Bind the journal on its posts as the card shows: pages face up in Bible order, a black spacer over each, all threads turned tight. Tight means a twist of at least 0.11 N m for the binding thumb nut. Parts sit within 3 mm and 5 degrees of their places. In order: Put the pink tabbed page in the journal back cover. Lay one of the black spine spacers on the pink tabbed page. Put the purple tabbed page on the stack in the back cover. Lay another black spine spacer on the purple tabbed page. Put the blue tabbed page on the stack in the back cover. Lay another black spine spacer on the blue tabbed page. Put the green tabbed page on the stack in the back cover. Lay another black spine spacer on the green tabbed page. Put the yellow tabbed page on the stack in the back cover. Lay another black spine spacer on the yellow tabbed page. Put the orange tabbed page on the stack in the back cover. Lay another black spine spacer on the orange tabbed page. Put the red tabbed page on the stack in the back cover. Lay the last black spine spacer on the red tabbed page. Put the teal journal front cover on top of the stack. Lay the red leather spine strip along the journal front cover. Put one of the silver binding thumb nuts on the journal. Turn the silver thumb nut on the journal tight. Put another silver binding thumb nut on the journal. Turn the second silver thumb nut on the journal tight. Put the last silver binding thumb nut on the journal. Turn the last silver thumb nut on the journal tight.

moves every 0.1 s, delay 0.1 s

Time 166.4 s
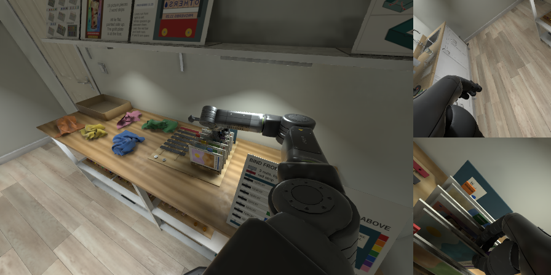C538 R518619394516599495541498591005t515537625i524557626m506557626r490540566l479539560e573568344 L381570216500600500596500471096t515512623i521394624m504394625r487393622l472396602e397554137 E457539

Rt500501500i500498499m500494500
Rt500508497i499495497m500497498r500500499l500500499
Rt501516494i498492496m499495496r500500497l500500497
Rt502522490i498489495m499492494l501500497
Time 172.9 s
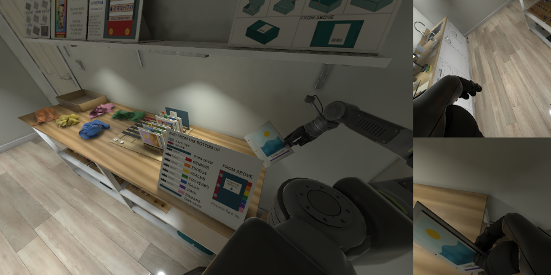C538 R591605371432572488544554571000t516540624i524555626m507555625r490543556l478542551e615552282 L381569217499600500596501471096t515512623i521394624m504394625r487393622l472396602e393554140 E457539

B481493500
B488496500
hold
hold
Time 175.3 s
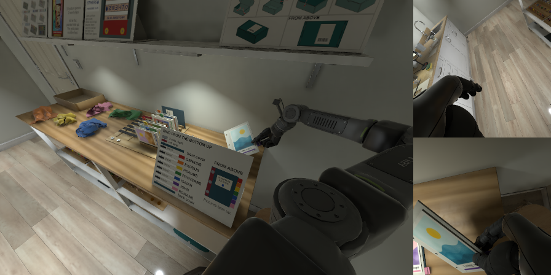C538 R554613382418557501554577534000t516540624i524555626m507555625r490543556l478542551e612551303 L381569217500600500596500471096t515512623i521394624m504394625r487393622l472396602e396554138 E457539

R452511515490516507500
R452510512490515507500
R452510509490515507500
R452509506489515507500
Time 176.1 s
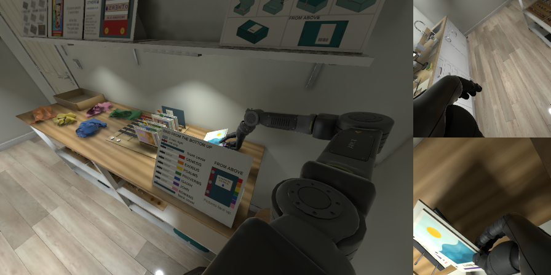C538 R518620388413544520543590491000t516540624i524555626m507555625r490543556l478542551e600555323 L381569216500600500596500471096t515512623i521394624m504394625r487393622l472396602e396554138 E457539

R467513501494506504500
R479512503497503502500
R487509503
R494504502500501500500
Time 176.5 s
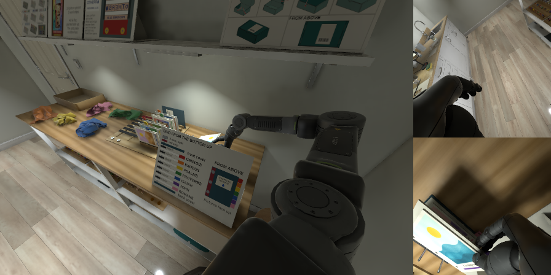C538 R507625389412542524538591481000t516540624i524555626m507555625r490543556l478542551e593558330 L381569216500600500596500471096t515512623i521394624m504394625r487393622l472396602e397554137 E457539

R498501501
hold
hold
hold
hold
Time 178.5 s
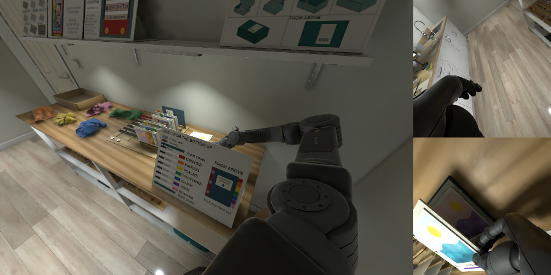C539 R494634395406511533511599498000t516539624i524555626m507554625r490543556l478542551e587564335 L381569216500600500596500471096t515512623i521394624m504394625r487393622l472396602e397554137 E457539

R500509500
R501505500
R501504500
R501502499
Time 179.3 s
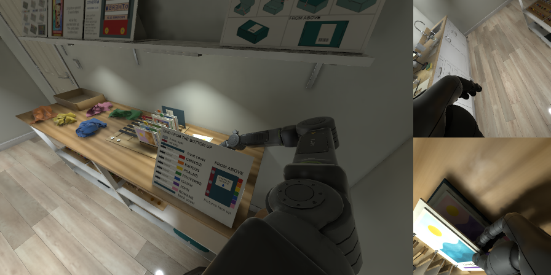C538 R495639395406509533509600499000t516539624i524555626m507554625r490543556l478542551e586566336 L381569216500600500596500471096t515512623i521394624m504394625r487393622l472396602e396554138 E457539

R500502500
R499503500
R499503500
hold
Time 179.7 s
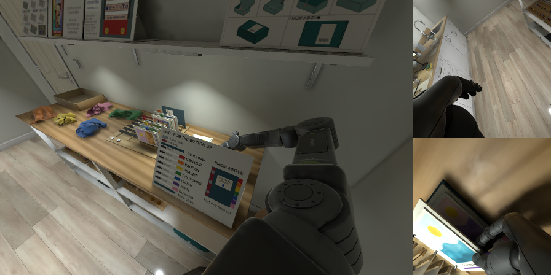C538 R495640395406509533509600499000t516539624i524555626m507554625r490543556l478542551e586566336 L381569216500600500596500471096t515512623i521394624m504394625r487393622l472396602e396554138 E457539

hold
hold
R500502500501500500500
R499505501502500499500
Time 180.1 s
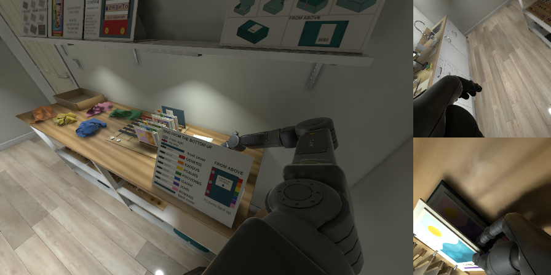C538 R495640395406509533509600499000t516539624i524555626m507554625r490543556l478542551e585567336 L381569216500600500596500471096t515512623i521394624m504394625r487393622l472396602e396554138 E457539

R499505500501500497500
R498503501499500496500
R498501501497500495500t502519492m499493496e493494506
R498501501497500494500
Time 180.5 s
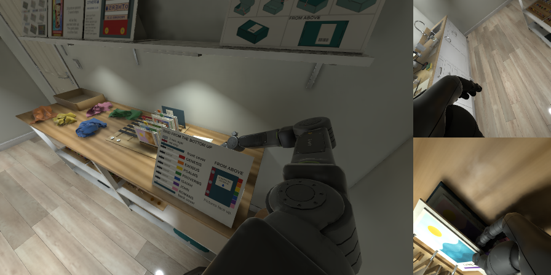C538 R495642395406513533513599499000t516539624i524555626m507554625r490543556l478542551e584567337 L381569216500600500596500471096t515512623i521394624m504394625r487393622l472396602e396554138 E457539

R498500501497500493500
R498501501497500493500
R498500501498500495500
R499501501498500496500
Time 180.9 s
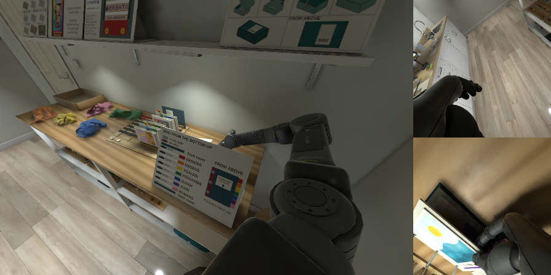C538 R495644395408523532522597495000t516539624i524555626m507554625r490543556l478542551e582565339 L381570216500600500596500471096t515512623i521394624m504394625r487393622l472396602e397554137 E457539

hold
hold
hold
R499499500499500498500t501510497i499494498m499497499
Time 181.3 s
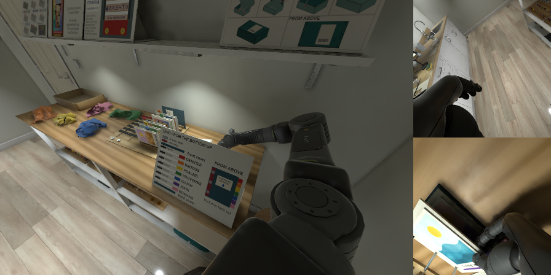C538 R494644396409525532524597493000t516539624i524555626m507554625r490543556l478542551e581565339 L381570216500600500596500471096t515512623i521394624m504394625r487393622l472396602e397554137 E457539

R499499500498500495500t500499500i500499500m500499500
R499500500496500491500i500501500m500501500
R500501500493500487500t500499500i500502500m500502500
R500501500492500484500t500499499i499502499m500502499
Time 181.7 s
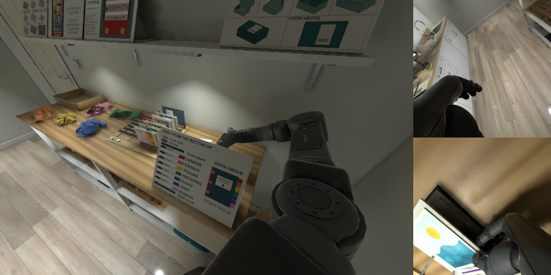C538 R495644395411534531533594489004t516537625i524556626m506556625r490543556l478542551e580564340 L381570216500600500596500471096t515512623i521394624m504394625r487393622l472396602e397554137 E457539

R501500500492500482500t500498500i499503500m500503500
R501500499491500482500t500495500i500506500m500506500r500499502l500498503
R503501499491501482500i500504500m500505500r500498506l500499503e477494512
R506501497492500484500t499497500r500499505l501498506
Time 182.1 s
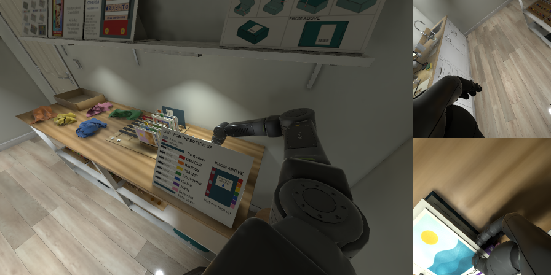C538 R496646395422558525554581478012t516534624i523561626m506561625r490542557l478541552e574563344 L381570216500600500596500471096t515512623i521394624m504394625r487393622l472396602e397554137 E457539

R510500495494500487500t499498500i500501499m500501500r500499503l501500504
R518500490496500492500t499493500i500506499m500506500r500500502l500500503
R524495488498500495500t500493500m500508500r500500502l500500502
R519478490501497495500r500500502
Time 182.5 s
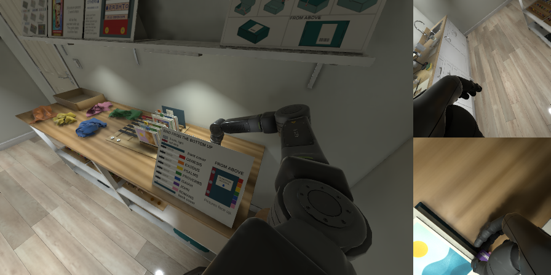C539 R502646392433571520566570473021t515529624i523565625m506566625r490541562l478540557e570561346 L381569216500600500596500471096t515512623i521394624m504394625r487393622l472396602e397554137 E457539

R505461496505494494500m500501500r500500502
R486455504508491492500r500500502l501500501
R472459511510489490500
R464462514511487489500m500499500
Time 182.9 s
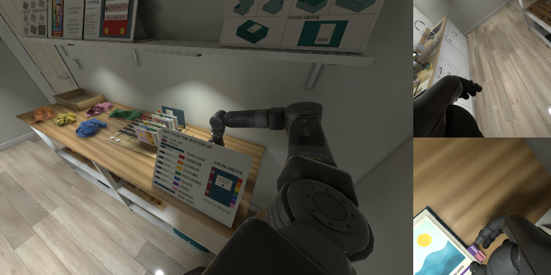C538 R502632391438576520574565484028t515526624i523568625m506569625r490541565l478540559e574557344 L381569216500600500596500471096t515512623i521394624m504394625r487393622l472396602e396554138 E457539

R463462515511487488500r500499501l500499501e463485514
R463462514511487488500e463482512
R463461514512488489500e462482510
R463460513512488489500e460482508
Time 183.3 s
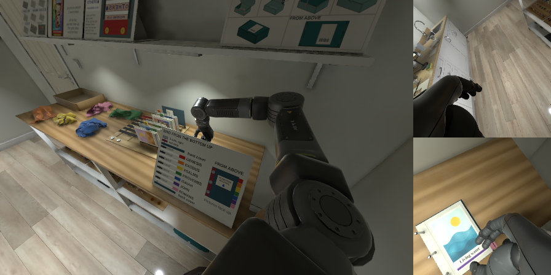C539 R488618397447582521585553508028t515526624i523568625m506569625r490540566l478539560e561552349 L381570216500600500596500471096t515512623i521394624m504394625r487393622l472396602e397554137 E457539

R464460512512488489500e461480505
R463461511512487489500
R463463509512487488500
R464466507511488489500
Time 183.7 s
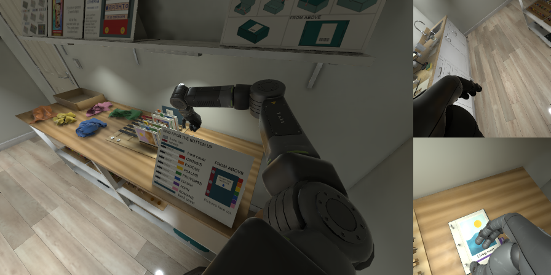C538 R474602402456586527588536531028t515526624i523568625m506568625r490540566l478539560e546544351 L381569216500600500596500471096t515512623i521394624m504394625r487393622l472396602e397554138 E457539

R465468506511489490500
R469471505510491491500
R474474504508493493500
R483481503504496496500
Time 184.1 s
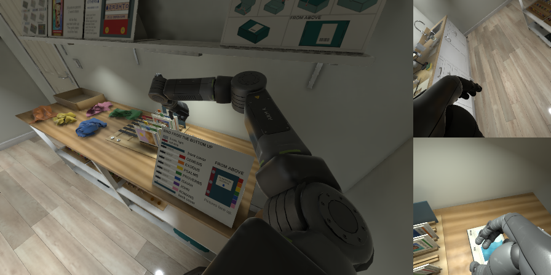C538 R461589405464587533586518547028t515526624i523568625m506568625r490540566l478539560e531538350 L382569216500600500596500471096t515512623i521394624m504394625r487393622l472396602e397554138 E457539

R490488502502498499500
R496494502
hold
hold
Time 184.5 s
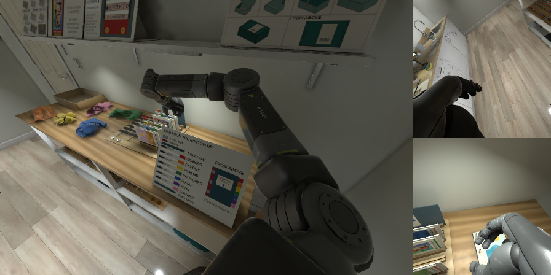C538 R456585406465587534585515550028t515526624i523568625m506568625r490540566l478539560e525536349 L382569216500600500596500471096t515512623i521394624m504394625r487393622l472396602e397554138 E457539

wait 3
R502499500
R503499500
hold
hold
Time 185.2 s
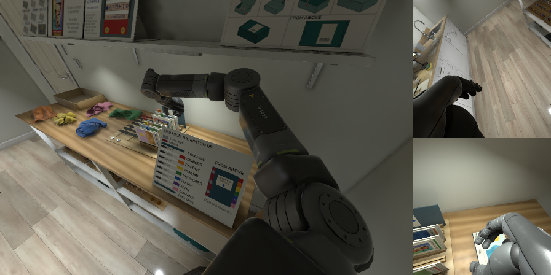C538 R457585406465587534585515550028t515526624i523568625m506568625r490540566l478539560e525536349 L382569216500600500596500471096t515512623i521394624m504394625r487393622l472396602e397554138 E457539

hold
B501500500
B507502502
B517506505
B530510508
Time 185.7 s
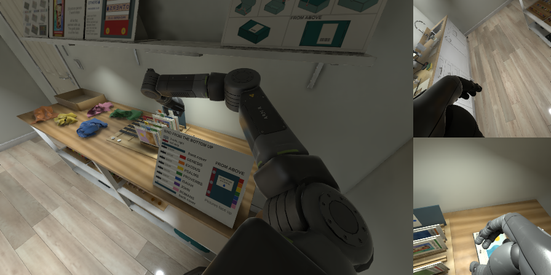C538 R456584406464587535585515550028t515526624i523568625m506568625r490540566l478539560e523536350 L381569216499600500596501471096t515512623i521394624m504394625r487393622l472396602e395554139 E457539

B541513510
B548516512
B552518514
B554518515
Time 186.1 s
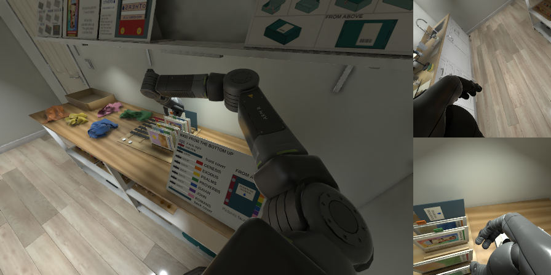C539 R456586406465587534585515550028t515526624i523568625m506568625r490540566l478539560e528536347 L381569217500600500596500471096t515512623i521394624m504394625r487393622l472396602e398554137 E457539

B551517514
R503498498 B546516512
B538513510
B528509507
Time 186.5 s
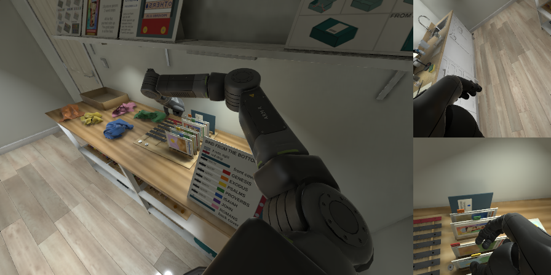C539 R457586405465587534585515550028t515526624i523568625m506568625r490540566l478539560e529536347 L382570216500600500596500471096t515512623i521394624m504394625r487393622l472396602e400554136 E457539

B515505504
B507502502
B510502503
B521505505
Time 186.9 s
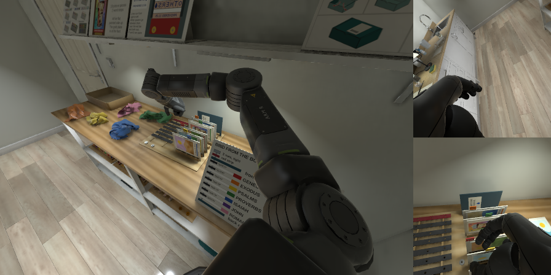C538 R457584405464587535585515550028t515526624i523568625m506568625r490540566l478539560e525536350 L382569216499600500596501471096t515512623i521394624m504394625r487393622l472396602e396554138 E457539

B533508508
B543510511
B550512512
B553513513
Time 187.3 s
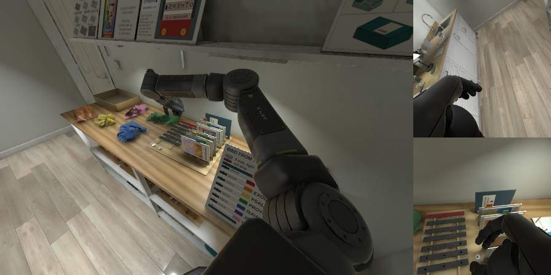C538 R456585406465587534585515550028t515526624i523568625m506568625r490540566l478539560e526537348 L381569217500600500596500471096t515512623i521394624m504394625r487393622l472396602e397554138 E457539

B554513513
B550512513
B544511511
B537509509
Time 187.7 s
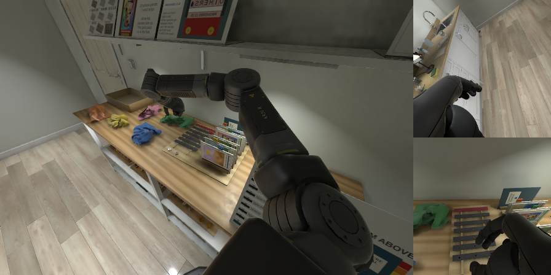C539 R457585405465587534585515550028t515526624i523568625m506568625r490540566l478539560e529536347 L382570216500600500596500471096t515512623i521394624m504394625r487393622l472396602e399554136 E457539

B527506507
B515503504
hold
hold
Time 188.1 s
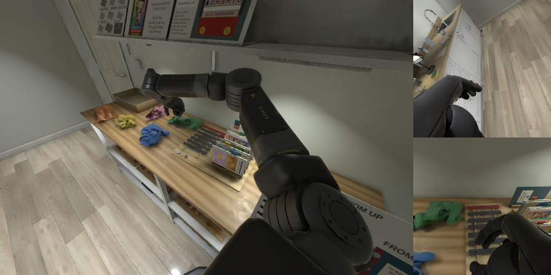C539 R458586405465587534585514550028t515526624i523568625m506568625r490540566l478539560e528536348 L383570216500600500596500471096t515512623i521394624m504394625r487393622l472396602e399554136 E457539

hold
hold
hold
hold
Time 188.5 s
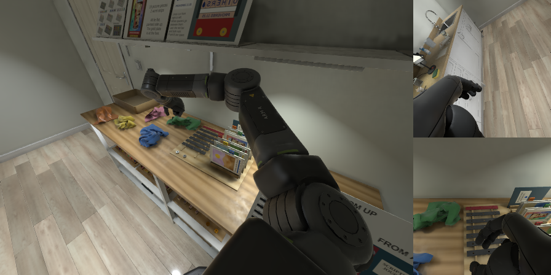C538 R457585406464587534585515550028t515526624i523568625m506568625r490540566l478539560e525536350 L381569216500600500596500471096t515512623i521394624m504394625r487393622l472396602e396554138 E457539

hold
hold
hold
R505504500
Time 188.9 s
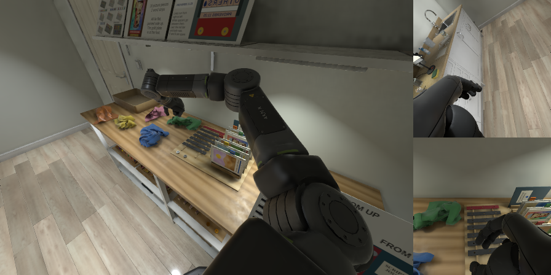C539 R457585406465587534585515550028t515526624i523568625m506568625r490540566l478539560e525536349 L382569216500600500596500471096t515512623i521394624m504394625r487393622l472396602e397554138 E457539

R508512502499499499500
R512523504497495495500
R514531505495491492500
R517539505494489489500
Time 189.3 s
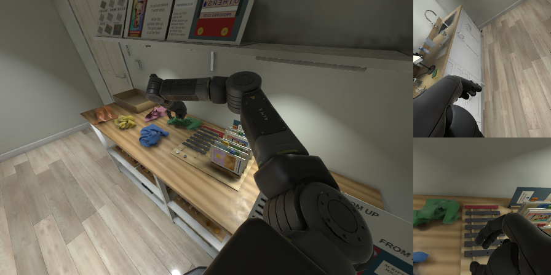C538 R460592406467589531584512554028t515526624i523568625m506568625r490540566l478539560e527538350 L382569216500600500596500471096t515512623i521394624m504394625r487393622l472396602e397554138 E457539

R519544506493488488500e505515503
R521547506493487488500e504514503
R521548506492486488500
R521547506492486487500
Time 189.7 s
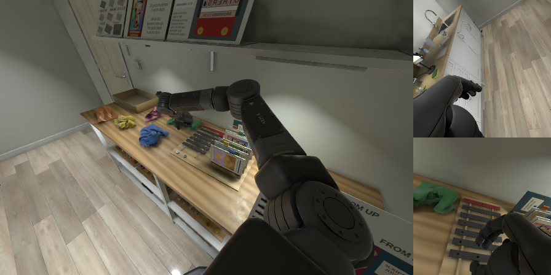C539 R468610408478596517575505566028t515526624i523568625m506568625r490540566l478539560e529544351 L382569216500600500596500471096t515512623i521394624m504394625r487393622l472396602e397554138 E457539

R520545506493487487500
R518544506493487488500
R516543505494488489500
R512539503496492492500e492516499
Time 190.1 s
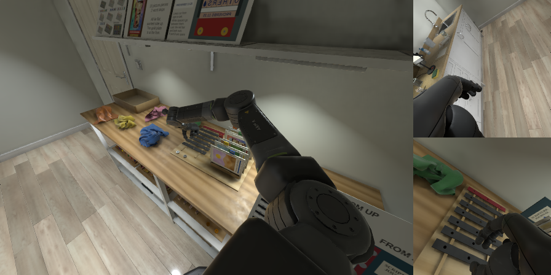C539 R476629410494600503561501579028t515526624i523568625m506568625r490540566l478539560e529553352 L381569216500600500596500471096t515512623i521394624m504394625r487393622l472396602e397554138 E457539

R507534501498495496500
R503524500499498498500
R502515500
R501506500
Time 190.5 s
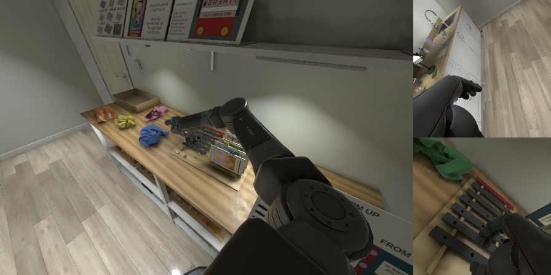C539 R479641411500600500556500583028t515526624i523568625m506568625r490540566l478539560e526559352 L382569216500600500596500471096t515512623i521394624m504394625r487393622l472396602e397554138 E457539

hold
R500499500
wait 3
R502504500
R503510500
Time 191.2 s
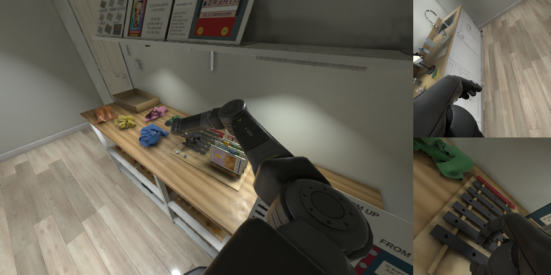C539 R479643411500600500556500583028t515526624i523568625m506568625r490540566l478539560e525560352 L382569216500600500596500471096t515512623i521394624m504394625r487393622l472396602e397554138 E457539

R504512500
R503510499
R501505498
R499502497
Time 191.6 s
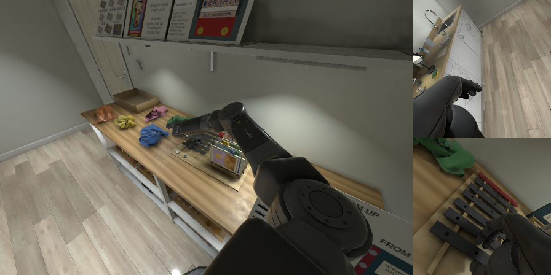C539 R480647411500600500556500583028t515526624i523568625m506568625r490540566l478539560e525562351 L382569216500600500596500471096t515512623i521394624m504394625r487393622l472396602e397554138 E457539

R499500497
R499500497
R499499497
R499499497
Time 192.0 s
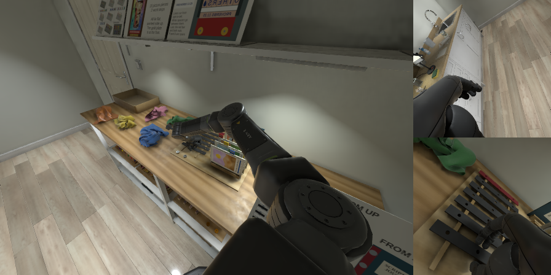C539 R479647410500600500556500583028t515526624i523568625m506568625r490540566l478539560e525563351 L382569216500600500596500471096t515512623i521394624m504394625r487393622l472396602e397554138 E457539

R499499498
hold
R501501500
R502502501
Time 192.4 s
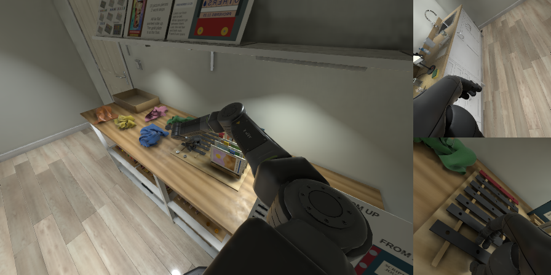C539 R478647409500600500556500583028t515526624i523568625m506568625r490540566l478539560e525563351 L381569216500600500596500471096t515512623i521394624m504394625r487393622l472396602e397554138 E457539

R502503502
R502502502
R501501501
hold
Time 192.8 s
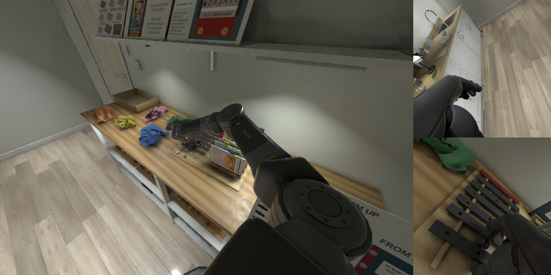C539 R479649409500600500556500583028t515526624i523568625m506568625r490540566l478539560e524564351 L382569216500600500596500471096t515512623i521394624m504394625r487393622l472396602e397554138 E457539

hold
Rt500503500i500498500m500497500
Rt500505500i500496500m500495500
Rm500495500
Rt500504500i500496500m500495500
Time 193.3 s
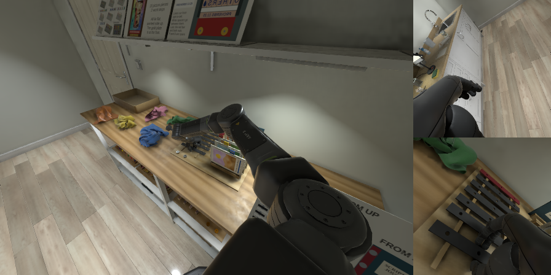C539 R479649409500600500556500583023t515528624i523566625m506566625r490540566l478539560e524564351 L381569216500600500596500471096t515512623i521394624m504394625r487393622l472396602e397554138 E457539

Rt500499500i500496500m500499500
Rt500501500i500501500
Rt500506499i500500499m500498499l501500499
Rt501511497i500498499m500495498r500500497l501500497
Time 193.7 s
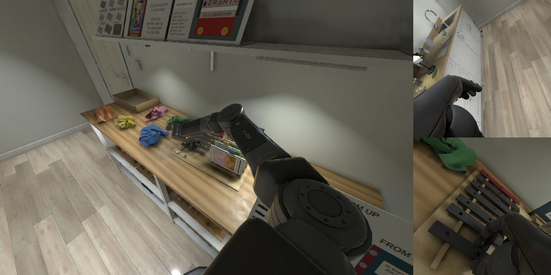C539 R479649409500600500556500583021t515528625i524563625m506564626r490540566l478539560e524564351 L381569216500600500596500471096t515512623i521394624m504394625r487393622l472396602e397554138 E457539

Rt501512497i499495499m500494498
Rr500500497
Ri499494498m499493497r500500497l501501497
hold
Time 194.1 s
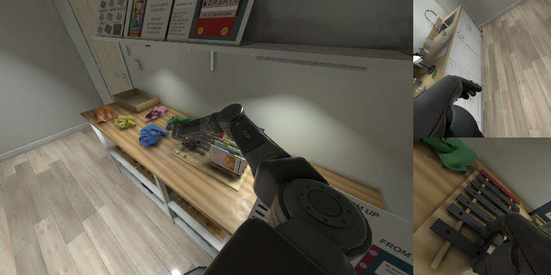C539 R479649409500600500556500583018t515531624i523564625m507564625r490540563l479539557e524564351 L381569216500600500596500471096t515512623i521394624m504394625r487393622l472396602e397554138 E457539

Rr500500497
Ri500495499m500494498r500501497l500500498
hold
Rt500511497r500501497l500500498e505509500
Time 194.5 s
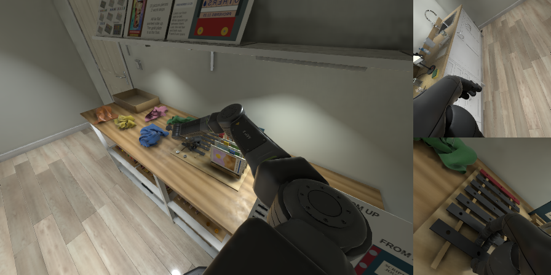C539 R479649409500600500556500583018t515530624i524563625m506563625r490540560l479540554e524564351 L382569216500600500596500471096t515512623i521394624m504394625r487393622l472396602e397554138 E457539

Re510515499
Re510519499
R501500500t501511497i499495499r500501499l500501499e508518498
Re508518497
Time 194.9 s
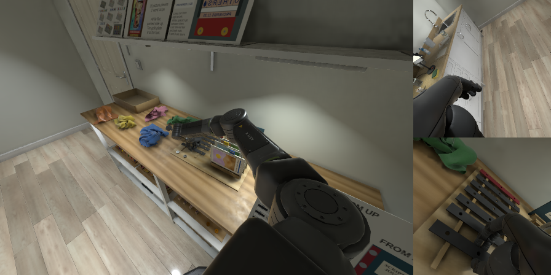C539 R479649409500600500556500583018t515531624i524563625m507563625r490541557l479540552e528570351 L381569216500600500596500471096t515512623i521394624m504394625r487393622l472396602e397554138 E457539

R501499500500500501500e508518497
Rr499501499l500501499e508520496
Re505519496
Re504519495
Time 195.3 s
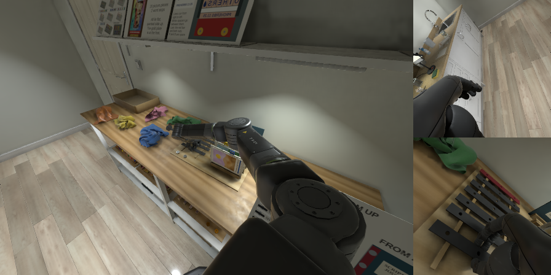C538 R479649409499600500556500583018t515531624i524563625m507563625r490542556l478541551e530576350 L381569216500600500596500471096t515512623i521394624m504394625r487393622l472396602e397554137 E457539

Re502518495
R500500499e501515495
Re500509497
hold
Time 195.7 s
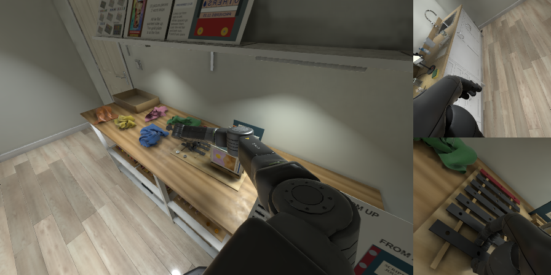C539 R479649409499600500556501583018t515531624i524563625m507563625r489542556l478542551e531583348 L381569216500600500596500471096t515512623i521394624m504394625r487393622l472396602e397554138 E457539

hold
hold
R501493500
R501484500500499500500
